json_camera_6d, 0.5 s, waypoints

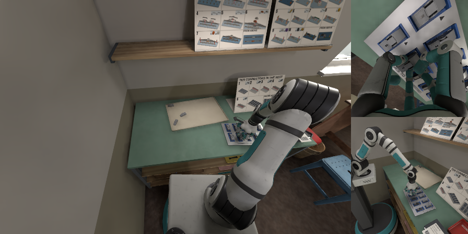R 488 133 867, -5 65 76, 100 1 6, 18, tips 0 -20 147, 25 -8 108, 8 13 146, -9 13 146, -25 -9 108. Base. Camera 794, 0 -64 -77
{"arm": {"position": [0.488, 0.133, 0.867], "rotation": [-0.031, -0.762, 0.647, 0.998, 0.011, 0.061], "gripper": 0.018, "thumb": [0.000, -0.020, 0.147], "index": [0.025, -0.008, 0.108], "middle": [0.008, 0.013, 0.146], "ring": [-0.009, 0.013, 0.146], "little": [-0.025, -0.009, 0.108]}, "base": [0.000, 0.000, 0.000]}

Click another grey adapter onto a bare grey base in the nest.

{"arm": {"position": [0.488, 0.141, 0.877], "rotation": [-0.031, -0.762, 0.646, 0.998, 0.011, 0.061], "gripper": 0.003, "thumb": [0.000, -0.010, 0.141], "index": [0.025, -0.008, 0.108], "middle": [0.005, 0.006, 0.143], "ring": [-0.005, 0.005, 0.141], "little": [-0.026, -0.008, 0.109]}, "base": [0.000, 0.000, 0.000]}
